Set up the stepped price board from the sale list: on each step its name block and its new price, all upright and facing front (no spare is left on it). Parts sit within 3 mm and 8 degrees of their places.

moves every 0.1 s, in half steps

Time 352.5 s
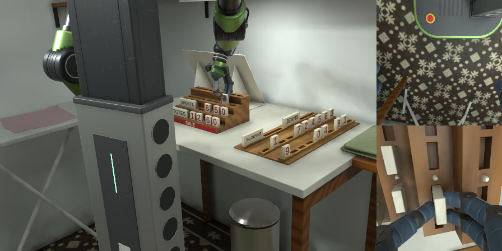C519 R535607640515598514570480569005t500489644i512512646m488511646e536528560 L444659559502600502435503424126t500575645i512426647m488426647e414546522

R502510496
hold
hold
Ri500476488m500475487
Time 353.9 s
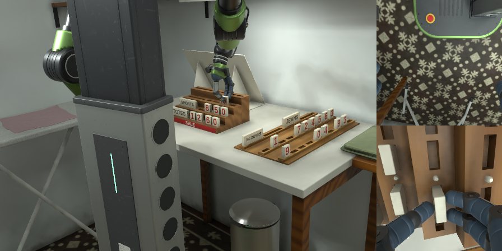C519 R536608640515598514570480569015t500484645i512516646m488516647e536528561 L444659559502600502435503424126t500575645i512426647m488426647e414546522

R507464495502504501500
R529452489501516503500t500496501
R555454478502528505500t500498501
R579468468502538508500
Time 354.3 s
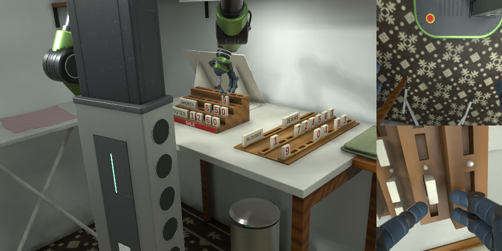C519 R540602639514598513576481562025t500478645i512520646m488521647e538531558 L444659559502600502435503424126t500575645i512426647m488426647e414546522

R595486463502544508500
R601500462503546506500
R598508463503548506500
R595512463505548507500
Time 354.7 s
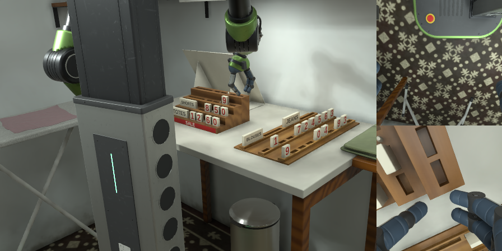C519 R556601633513598511590483540026t500478646i512520646m488521647e545536551 L444659559502600502435502424126t500575645i512426647m488426647e414546522

R593512464506548506500
R590514465506548506500
R589512467506548506500
R587514466506548506500
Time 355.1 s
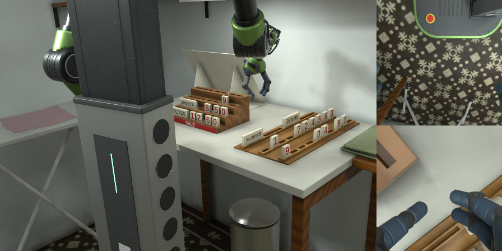C519 R571604628513599511598486514026t500478646i512520646m488521647e551540544 L444659559502600502435503424126t500575645i512426647m488426647e414546522

R586512468507548504500
R586512468509548505500
R586514468509548505500
R586514468509548505500
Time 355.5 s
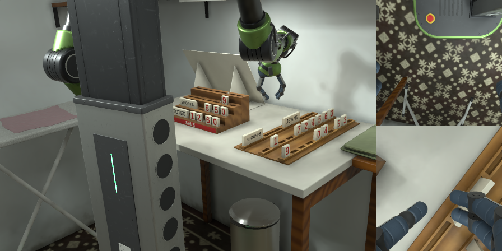C519 R585606624513599512599489488026t500478646i512520646m488521647e555542539 L444659559502600502435503424126t500575645i512426647m488426647e414546522

R586514468508548502500
R587512466508548502500
R587512466509548500500
R590512465509546500500
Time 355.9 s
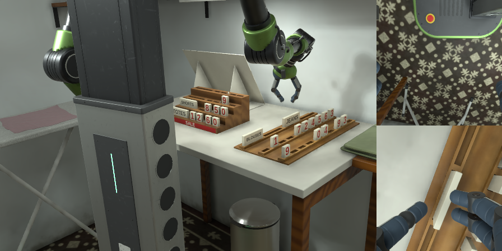C519 R599608619514598513592491462026t500478646i512520646m488521647e559544534 L444659559502600502435503424126t500575645i512426647m488426647e414546522

R590514465509546500500
R594516462509548500500
R595520463510548499500
R597524464508546498500
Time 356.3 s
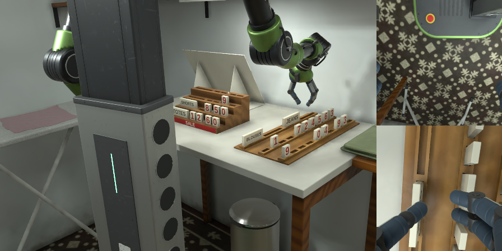C519 R614611613517598513579494439026t500478646i512520646m488521647e563544530 L444659559502600502435503424126t500575645i512426647m488426647e414546522

R589530467508542498500
R567534473505532498500
R542536482504522497500
R521524491
